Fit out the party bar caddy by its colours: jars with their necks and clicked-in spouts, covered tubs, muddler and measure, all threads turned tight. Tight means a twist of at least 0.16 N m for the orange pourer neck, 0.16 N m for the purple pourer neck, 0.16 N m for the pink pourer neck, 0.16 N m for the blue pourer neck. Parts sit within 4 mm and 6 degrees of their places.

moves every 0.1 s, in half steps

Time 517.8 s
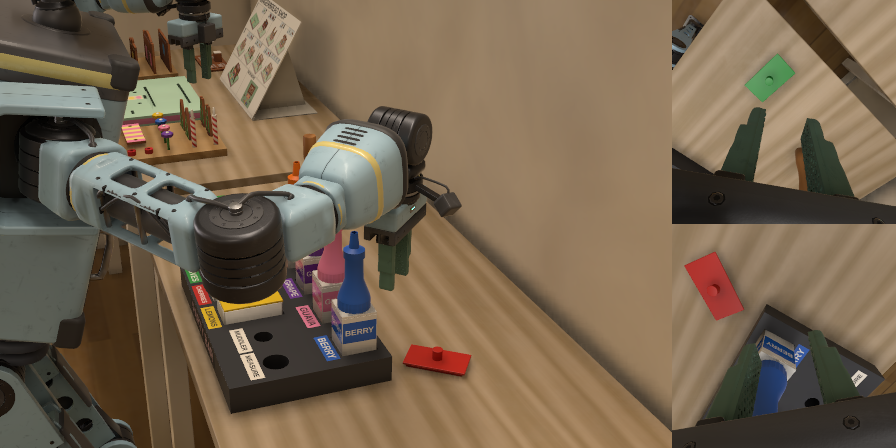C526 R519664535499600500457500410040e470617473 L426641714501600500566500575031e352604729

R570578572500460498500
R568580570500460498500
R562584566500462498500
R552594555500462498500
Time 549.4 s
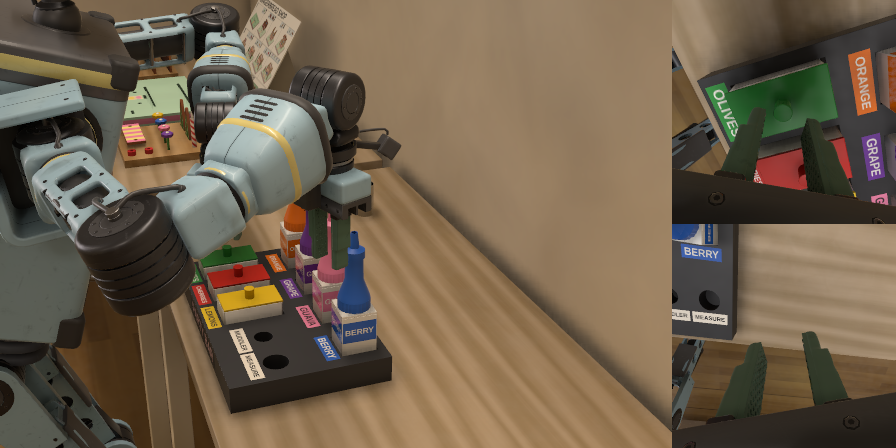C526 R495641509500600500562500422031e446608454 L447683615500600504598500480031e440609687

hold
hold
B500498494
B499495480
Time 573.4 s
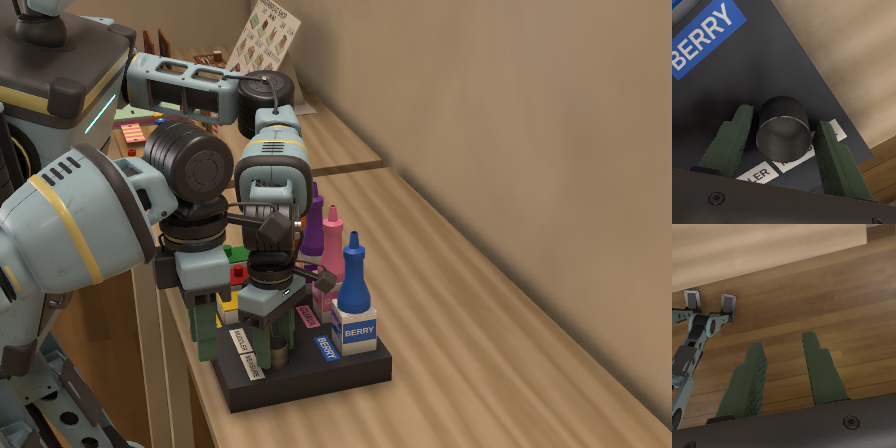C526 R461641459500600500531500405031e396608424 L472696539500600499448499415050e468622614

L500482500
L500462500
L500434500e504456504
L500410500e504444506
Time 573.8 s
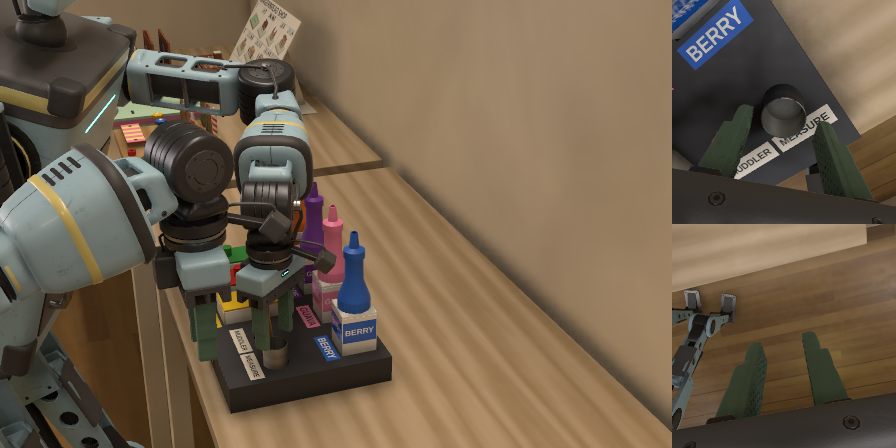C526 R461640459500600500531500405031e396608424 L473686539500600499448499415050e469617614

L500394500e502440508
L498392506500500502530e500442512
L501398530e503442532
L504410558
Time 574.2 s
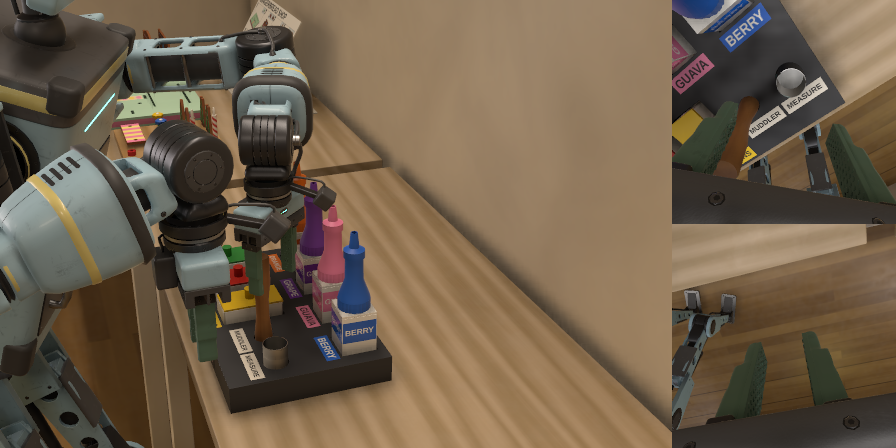C526 R461641459500600500531500405031e396608424 L473665541500600499448499415073e469603619

L504426580502500500500
L505436592
L505446598
L505450600e489474594
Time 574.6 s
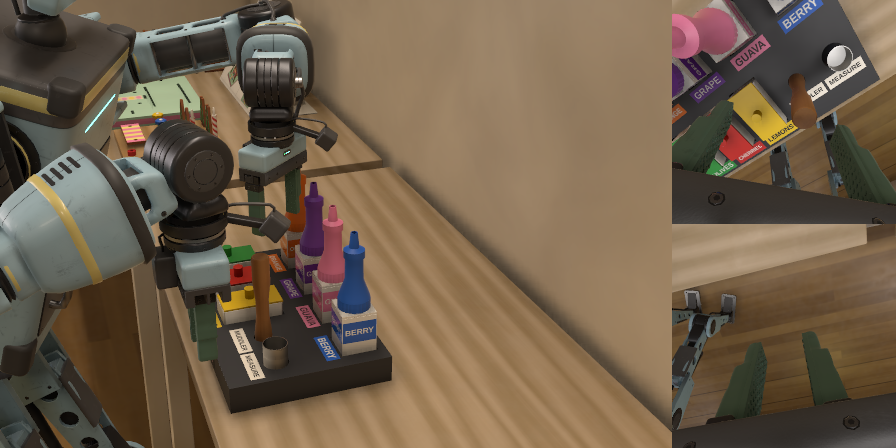C526 R461641459500600500531500405031e396608424 L474649563500600500448500415080e469596638

L505454598e483474593
L505458590e478478585
L504468568
L503478542
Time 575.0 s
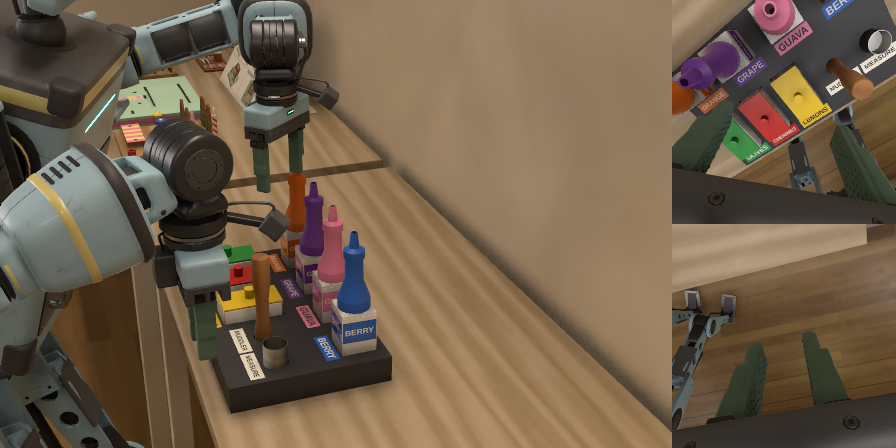C526 R460640459500600500531500405031e396608424 L474641580500600499448500415080e465592656

L503490520
hold
L500500500
hold
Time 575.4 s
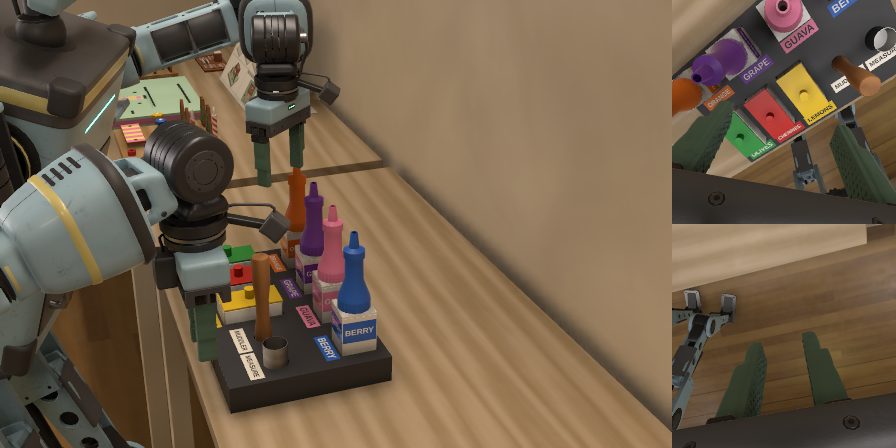C526 R461641459500600500531500405031e396608424 L474640582500600500448500415080e464591658

hold
hold
hold
hold
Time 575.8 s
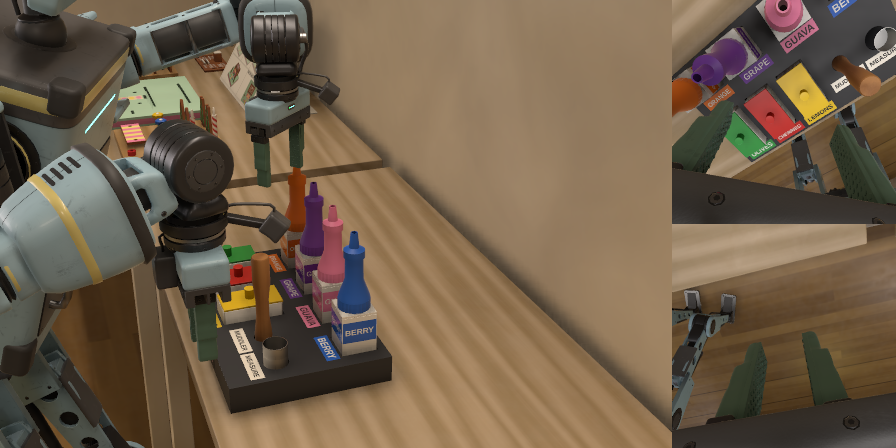C526 R461641459500600500531500405031e396608424 L474640582500600500448500415080e464591658

hold
hold
hold
hold
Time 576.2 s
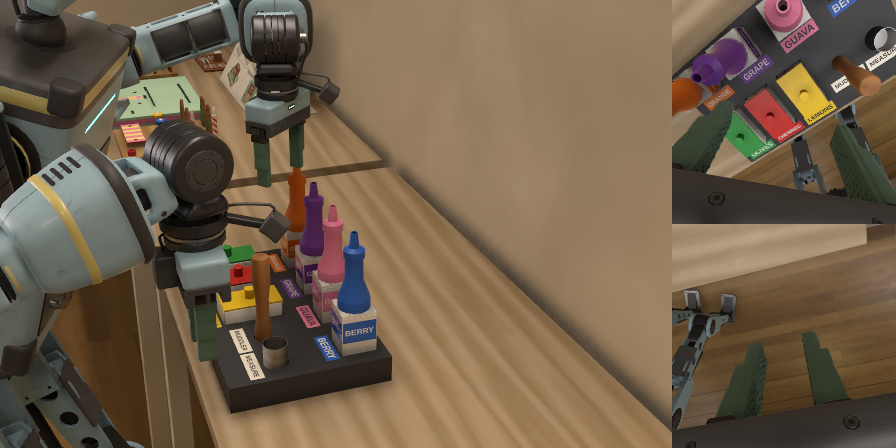C526 R461641459500600500531500405031e396608424 L474640582500600500448500415080e464591658

done
